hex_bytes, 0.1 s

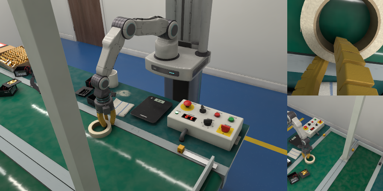R -225 765 907, 0 100 0, -98 0 18, 23. Camera 1557, -3 56 83, 100 6 0

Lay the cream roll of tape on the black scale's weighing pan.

8037FC800800800800E06
